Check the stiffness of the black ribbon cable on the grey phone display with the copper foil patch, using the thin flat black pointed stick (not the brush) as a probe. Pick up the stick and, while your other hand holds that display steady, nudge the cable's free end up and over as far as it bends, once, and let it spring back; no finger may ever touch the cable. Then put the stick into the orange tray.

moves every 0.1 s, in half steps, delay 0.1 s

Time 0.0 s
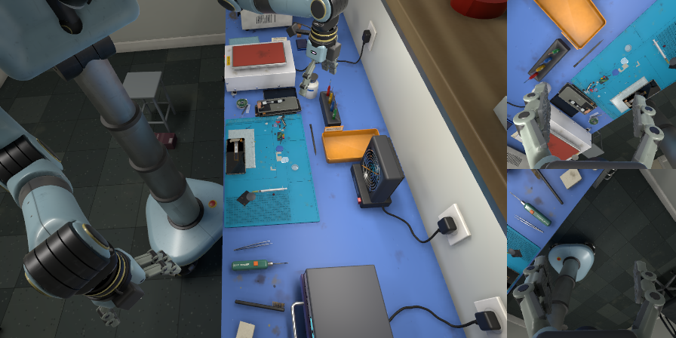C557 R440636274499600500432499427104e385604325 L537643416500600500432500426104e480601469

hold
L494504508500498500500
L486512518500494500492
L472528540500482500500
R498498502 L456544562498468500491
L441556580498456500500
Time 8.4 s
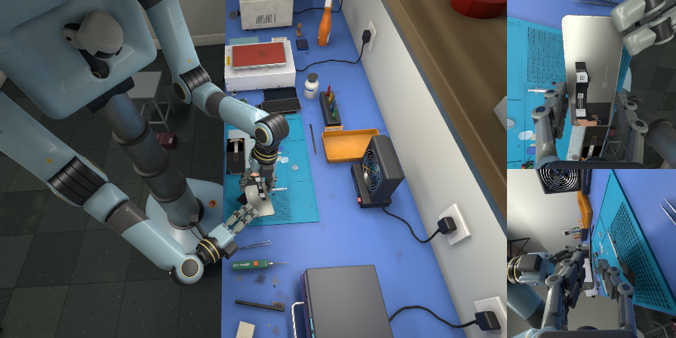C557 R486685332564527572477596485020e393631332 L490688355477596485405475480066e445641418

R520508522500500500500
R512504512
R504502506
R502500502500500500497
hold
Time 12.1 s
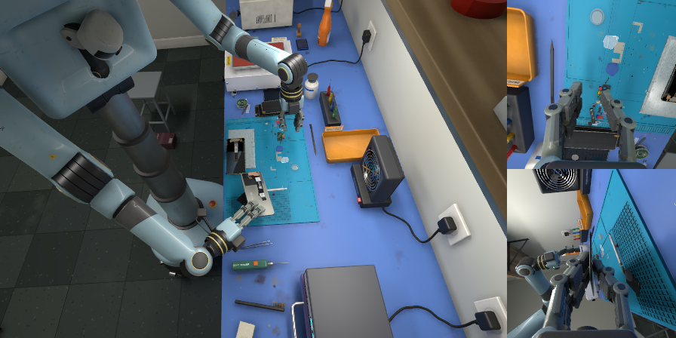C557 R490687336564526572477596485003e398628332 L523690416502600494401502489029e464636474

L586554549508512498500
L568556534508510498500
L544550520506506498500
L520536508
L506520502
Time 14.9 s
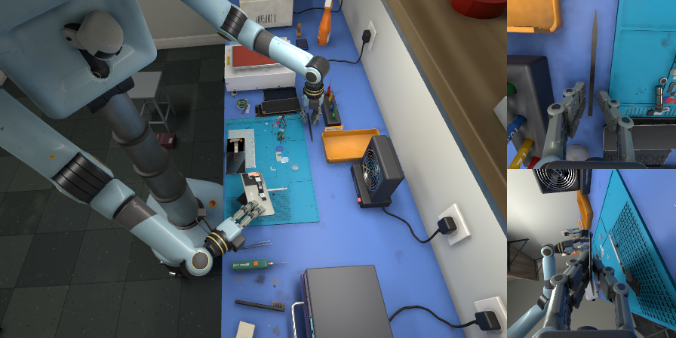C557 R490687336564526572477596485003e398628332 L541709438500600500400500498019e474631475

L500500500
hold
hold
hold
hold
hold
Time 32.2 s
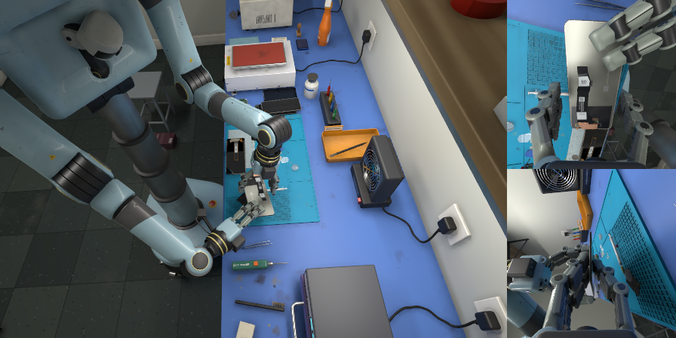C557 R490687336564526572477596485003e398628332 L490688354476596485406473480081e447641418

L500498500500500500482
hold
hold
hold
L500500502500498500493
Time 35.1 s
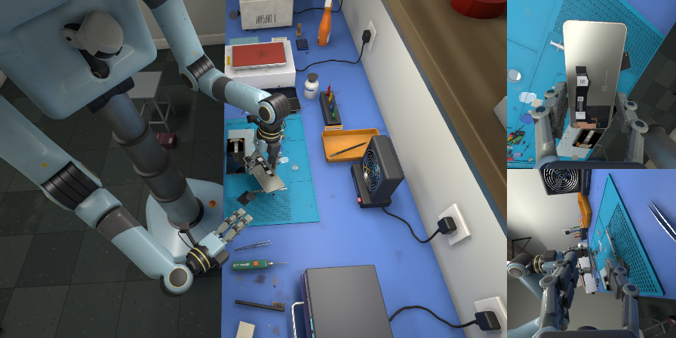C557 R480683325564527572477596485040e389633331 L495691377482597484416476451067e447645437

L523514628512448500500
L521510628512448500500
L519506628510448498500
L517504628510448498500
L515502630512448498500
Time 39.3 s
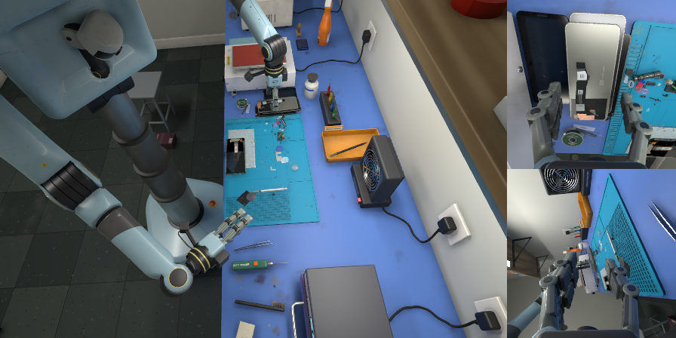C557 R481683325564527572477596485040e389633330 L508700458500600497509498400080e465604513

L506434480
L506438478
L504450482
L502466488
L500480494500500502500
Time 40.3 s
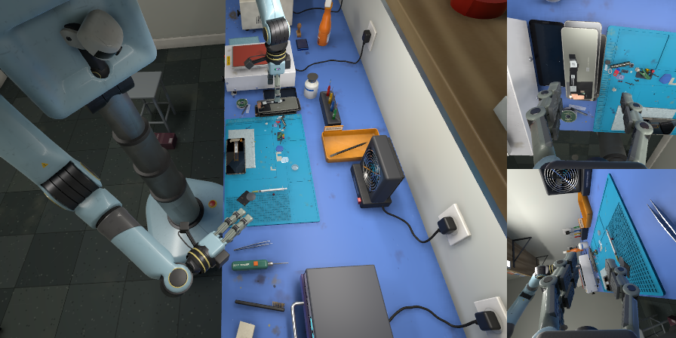C557 R481683325564527572477596485040e389633330 L510684453499600498509498400080e485578512

hold
hold
hold
hold
hold
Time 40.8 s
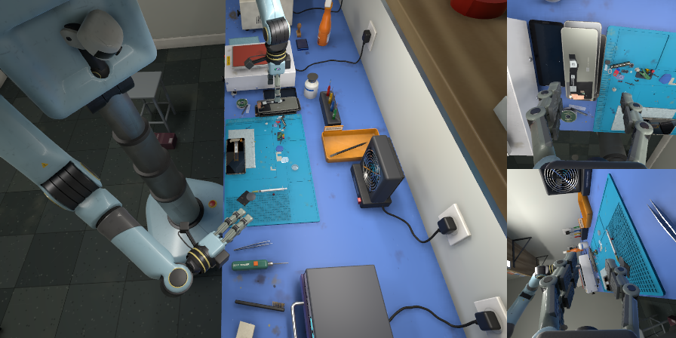C557 R481683325564527572477596485040e389633330 L510684453499600498509498400080e485578512

done
